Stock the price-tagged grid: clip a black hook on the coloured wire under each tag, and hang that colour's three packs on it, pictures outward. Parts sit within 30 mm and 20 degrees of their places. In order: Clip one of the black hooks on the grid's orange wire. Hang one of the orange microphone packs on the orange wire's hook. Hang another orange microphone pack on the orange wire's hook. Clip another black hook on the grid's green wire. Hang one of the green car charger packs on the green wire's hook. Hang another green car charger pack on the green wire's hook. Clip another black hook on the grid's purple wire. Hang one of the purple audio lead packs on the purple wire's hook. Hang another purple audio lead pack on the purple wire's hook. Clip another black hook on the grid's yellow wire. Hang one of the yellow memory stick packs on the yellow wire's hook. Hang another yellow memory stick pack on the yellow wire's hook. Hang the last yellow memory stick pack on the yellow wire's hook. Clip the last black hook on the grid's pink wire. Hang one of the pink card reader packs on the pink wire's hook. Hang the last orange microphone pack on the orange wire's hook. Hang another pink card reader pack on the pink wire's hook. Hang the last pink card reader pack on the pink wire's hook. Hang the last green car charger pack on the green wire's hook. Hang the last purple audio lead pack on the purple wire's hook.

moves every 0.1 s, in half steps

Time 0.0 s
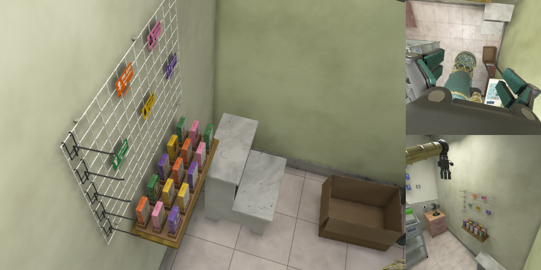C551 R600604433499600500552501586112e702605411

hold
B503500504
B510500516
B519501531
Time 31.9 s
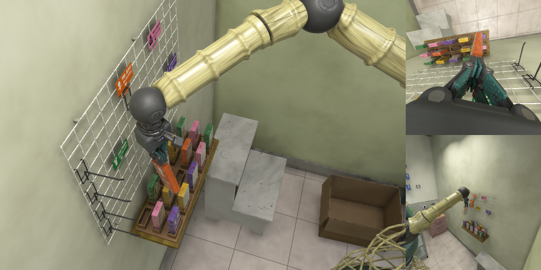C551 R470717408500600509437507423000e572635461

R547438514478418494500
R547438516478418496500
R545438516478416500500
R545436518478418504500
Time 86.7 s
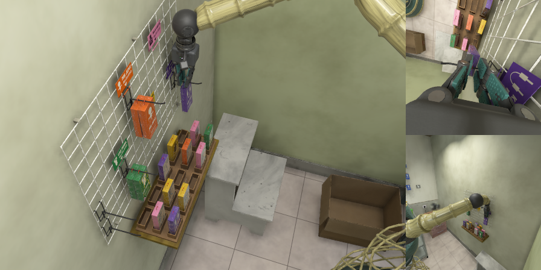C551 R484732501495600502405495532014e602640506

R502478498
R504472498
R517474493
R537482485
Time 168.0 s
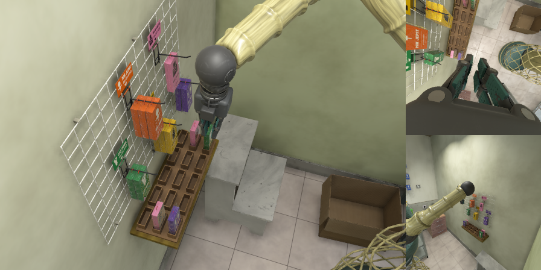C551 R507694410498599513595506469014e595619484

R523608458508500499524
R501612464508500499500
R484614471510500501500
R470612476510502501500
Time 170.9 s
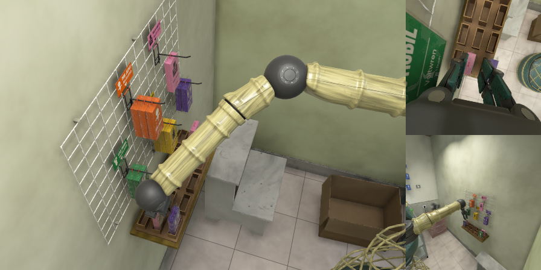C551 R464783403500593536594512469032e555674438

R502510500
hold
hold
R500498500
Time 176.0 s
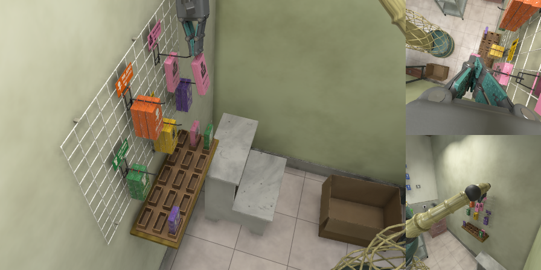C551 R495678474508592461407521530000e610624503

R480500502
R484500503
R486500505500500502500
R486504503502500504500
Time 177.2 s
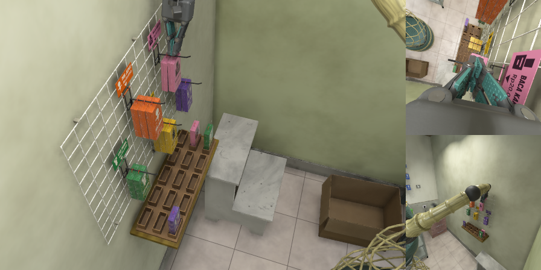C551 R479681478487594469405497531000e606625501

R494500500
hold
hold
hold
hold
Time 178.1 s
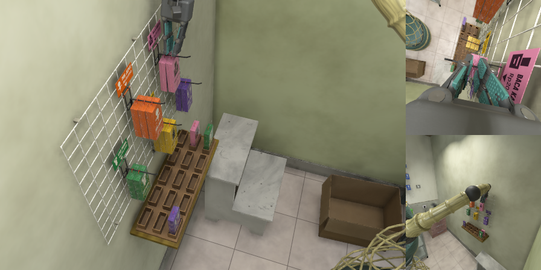C551 R478681479485594469405495531014e606625501

R502498498
R502492498
R502484498
R502476498
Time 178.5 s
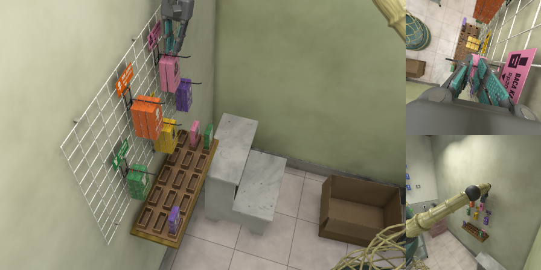C551 R478679479485594469405495531014e607625501

R508472497
R527480490
R550492482
R578502476500500502500
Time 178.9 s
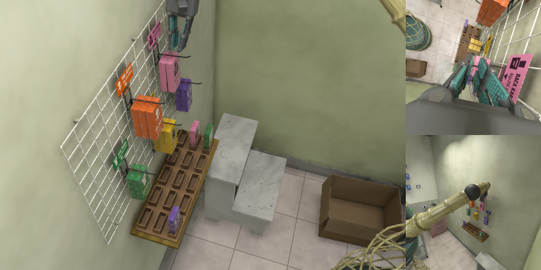C551 R482676477485594469405495531014e612622503

R598510474502500504500
R606520472502500504500
R606532474502500504500
R596550481500500504500
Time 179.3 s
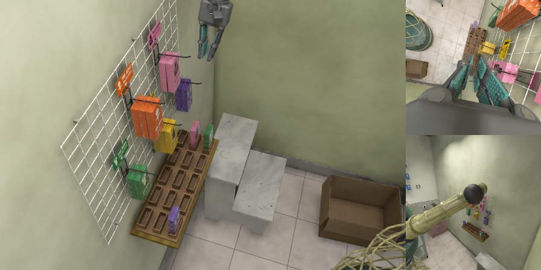C551 R506681471481594471406491531014e633621516

R585568491500500504500
R566588501502500502500
R547600510502500502524
R525606518500500504500
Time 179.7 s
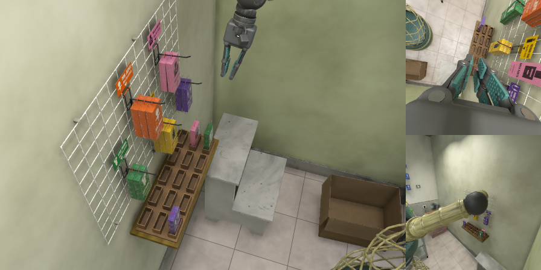C551 R520696470478593471406488532014e646628525

R508610525500498504500
R496608530502498504500
R486608531502500504500
R477604532502500504500
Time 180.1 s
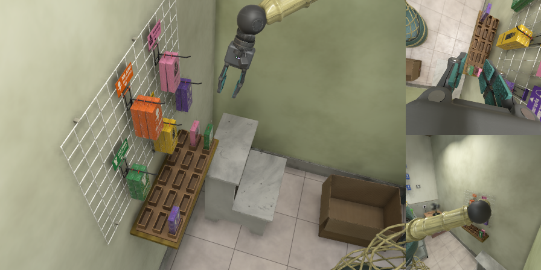C551 R521724477475592471406484531038e645638530

R471602534502500504500
R465600535504502506500
R461600537504502506500
R457596537502500506500
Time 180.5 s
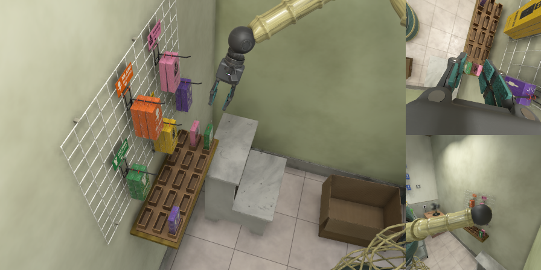C551 R515744484472592473407481531038e636646530

R455594537
R451592538502500504500
R447586536
R452572530
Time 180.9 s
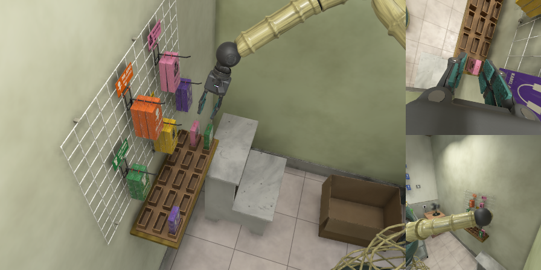C551 R503767494470592473407479530038e624657528

R458554525
R469530514
R481512507
R490500499
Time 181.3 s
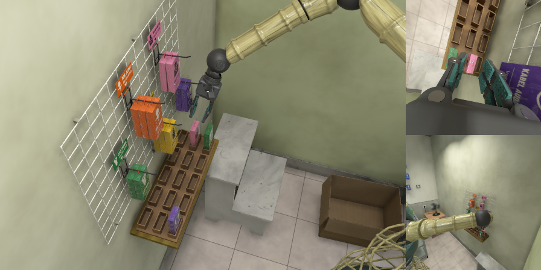C551 R497776498470592473407478530038e617663525

R496498498
hold
hold
R500524498497500492494
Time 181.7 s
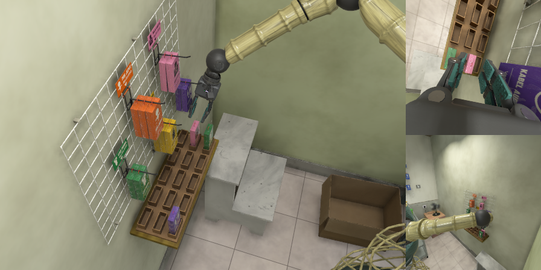C551 R496776498470592474407478531038e617663525

R500548498495500484500
R498546498495500486500
R498528498497500492500
hold
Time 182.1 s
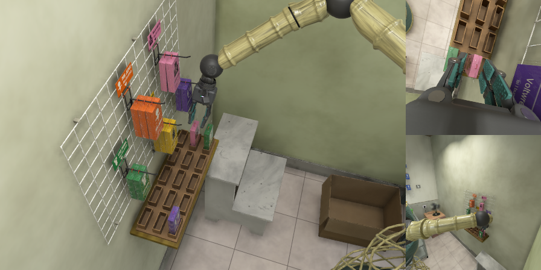C551 R496784498478593470406488531038e610669522

R502498498500502500465
hold
hold
hold
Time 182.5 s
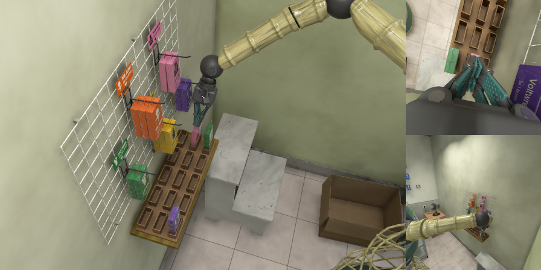C551 R496785498479593470406489532000e610669522

R500498498
R502484498
R502468498
R504452498
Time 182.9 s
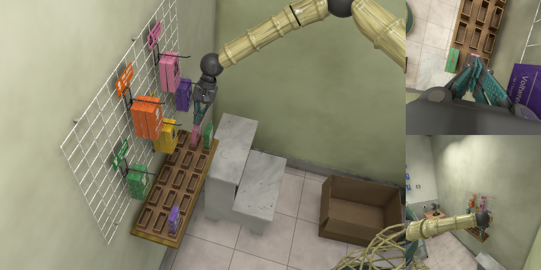C551 R496782498479593470406489532000e612667523

R508444495502498502500
R523444492505500512500
R537446489508500523500
R541446483508500525500
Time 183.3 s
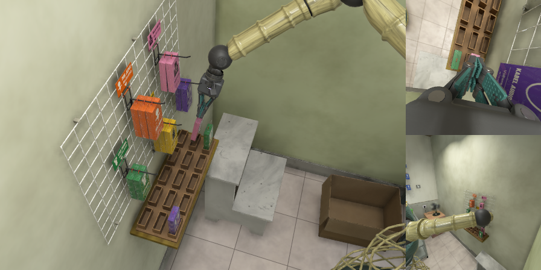C551 R501770496470592474408478531000e622659527

R538446481505500518500
R526436478502500504500
R514420473497498492500
R506400468495498484500
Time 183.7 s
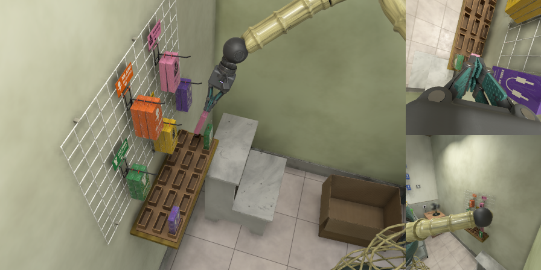C551 R506756492464590475409473531000e632651530

R505386466494500479500
R501378464494500479500
R499380462494500479500
R495380463494500479500
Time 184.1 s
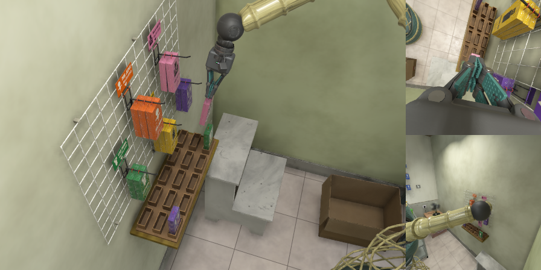C551 R507730485477593471406487532000e632641526

R493378465494498479500
R493380463494498479500
R493380463493500481500
R491380463493500481500
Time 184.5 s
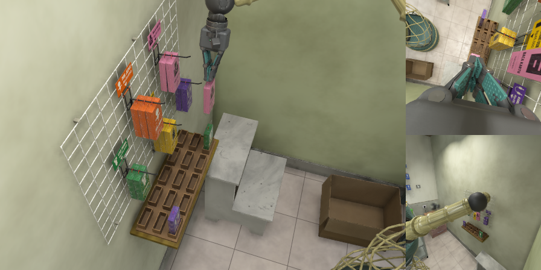C551 R506704478491594467405502532000e628630519

R489384465493498481500
R484400471493498483500
R482420477495500486500
R477446488497500488500
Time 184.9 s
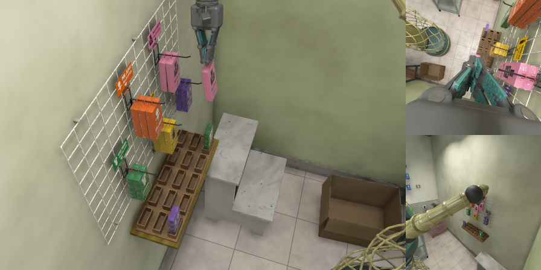C551 R503684472501593463406514531000e620622509

R470470498497500492500
R470488502496500494500
R478496504498500496500
R490498501
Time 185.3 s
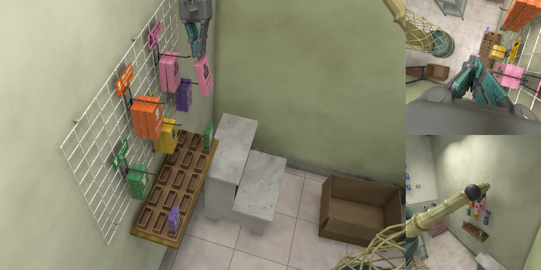C551 R497678472508592461407521531000e612622504

R498498498500500500500
hold
hold
R492498503
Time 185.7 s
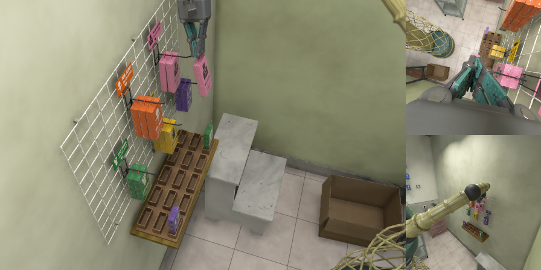C551 R497678472508592461407521531000e612623503

R481498507
R478500504
R480500502
R482498503
